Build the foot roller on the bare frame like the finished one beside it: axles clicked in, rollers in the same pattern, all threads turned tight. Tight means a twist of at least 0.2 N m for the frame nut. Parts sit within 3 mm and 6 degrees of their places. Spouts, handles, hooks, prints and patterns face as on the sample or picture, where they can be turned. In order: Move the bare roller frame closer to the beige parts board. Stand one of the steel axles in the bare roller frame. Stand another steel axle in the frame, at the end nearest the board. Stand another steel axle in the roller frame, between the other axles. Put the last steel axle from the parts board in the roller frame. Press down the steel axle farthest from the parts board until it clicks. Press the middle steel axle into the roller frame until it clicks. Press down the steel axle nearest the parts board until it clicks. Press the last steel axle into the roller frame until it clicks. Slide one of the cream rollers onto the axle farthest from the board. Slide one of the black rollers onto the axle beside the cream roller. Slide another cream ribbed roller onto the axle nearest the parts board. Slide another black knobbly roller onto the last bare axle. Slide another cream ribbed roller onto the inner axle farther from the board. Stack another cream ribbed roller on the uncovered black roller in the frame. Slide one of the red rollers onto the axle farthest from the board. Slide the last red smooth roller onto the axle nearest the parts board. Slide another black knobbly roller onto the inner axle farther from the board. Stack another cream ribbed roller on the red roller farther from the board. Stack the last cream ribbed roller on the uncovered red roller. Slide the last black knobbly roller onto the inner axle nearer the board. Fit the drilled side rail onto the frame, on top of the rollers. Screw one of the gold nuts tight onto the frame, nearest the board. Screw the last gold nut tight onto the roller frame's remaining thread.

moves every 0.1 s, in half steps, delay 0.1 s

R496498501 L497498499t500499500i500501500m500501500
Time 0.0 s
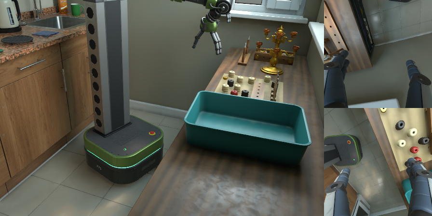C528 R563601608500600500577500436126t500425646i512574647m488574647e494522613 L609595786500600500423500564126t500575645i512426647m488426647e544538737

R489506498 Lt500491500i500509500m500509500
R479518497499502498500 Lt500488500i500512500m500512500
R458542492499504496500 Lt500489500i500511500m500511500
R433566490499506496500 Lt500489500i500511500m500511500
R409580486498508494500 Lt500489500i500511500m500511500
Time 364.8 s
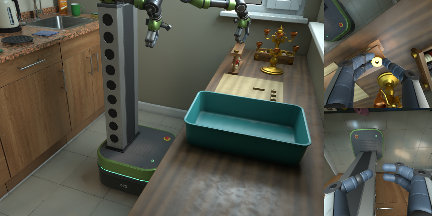C528 R493600604487599503472499404019t500481630i512518631m488517630e414526608 L635616717498600500588502548016t500517645i512484646m488483646e537544698

L502496499
Lt500489496
Lt500492497i500506498m500508497
hold
L500498500499498498500t500495499i500504499m500505499
L500498500499494498500t500499500i500501500m500502500
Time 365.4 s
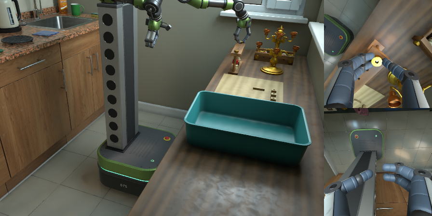C528 R493600604487599503472499404019t500481630i512518631m488517630e414526608 L636616716500600500596500527017t500517645i512484646m488483646e534545699

L500498500499480498500t500501500i500499500m500499500
L497496499500448500500t500502500i500498500m500498500
L497496499500416500500t500503499i500497499m500497499
L497496499500390500500t500505500i500495500m500496500
L498496501502376499500t500506500m500496500
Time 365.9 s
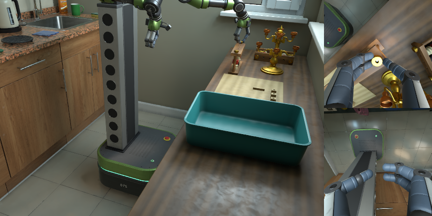C528 R493600604488599503472499404019t500481630i512518631m488517630e414526608 L635616716500600499587500550022t500519645i512481646m488480647e536545698

L498494501502368499500
L497496499502364499500i500498500
L497496499500362500500
L497498499501362502500
L497496499501364502500
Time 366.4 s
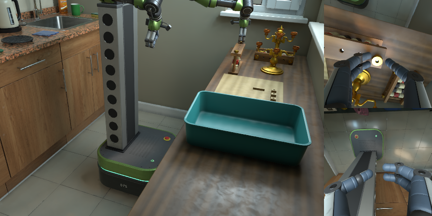C528 R493600604488599503472499404019t500481630i512518631m488517630e414526608 L635616716501600500510500600032t500525645i512477646m488476647e549540697

L496498498501364502500
L496496498500364500500
L496496498500364500500
L496496498498364501500
L498498497498364501500
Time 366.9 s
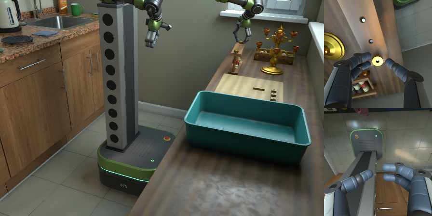C528 R493600604487599503472499404019t500481630i512518631m488517630e414526608 L635616716501600500421500562032t500525645i512476646m488476647e567529699

L499496498498364501500
L499496498500364500500
L499496498500364500500
L499498498500364500500
L499498498498364501500
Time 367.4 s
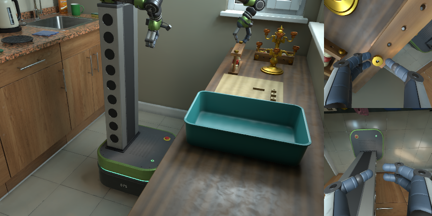C528 R493600604487599503472499404019t500481630i512518631m488517630e414526608 L635616716500600501406501467032t500525645i512476646m488476647e575522707

L499498498497366499500
L499498498499364498500
L497498499499364498500
L499498498499364498500
L497498499499364498500
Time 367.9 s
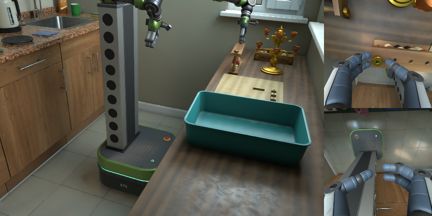C528 R493600604487599503472499404019t500481630i512518631m488517630e414526608 L636616716500600501477501403032t500525645i512476646m488476647e561532710

L499498498499364498500
L498498501500364500500
L498498501500364500500
L498500501502366499500
L497502499501372497500
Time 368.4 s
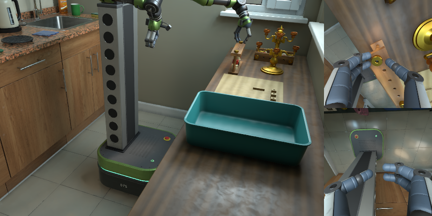C528 R493600604487599503472499404019t500481630i512518631m488517630e414526608 L636615716499600500570501429032t500525645i512476646m488476647e543542705

L498502501502378496500
L500500500501400497500
L502500499501438497500
L502498499
hold
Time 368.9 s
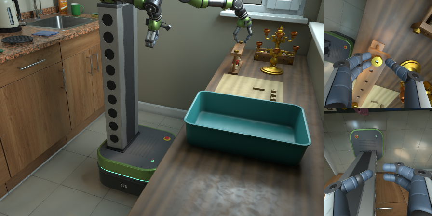C528 R493600604488599503472499404019t500481630i512518631m488517630e414526608 L636616716500600500600500501032t500525645i512476646m488476647e535545700

hold
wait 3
L496500498
hold
hold
hold
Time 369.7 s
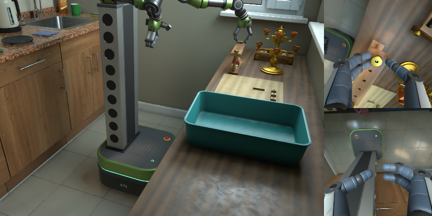C528 R493600604487599503472499404019t500481630i512518631m488517630e414526608 L636616716500600500600500504032t500525645i512476646m488476647e534545700

hold
hold
L498498501
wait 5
L500498500
hold
hold
Lt500496500i500505500m500505500
hold
L499498498m500505500
Lt500496501i500505500m500502500
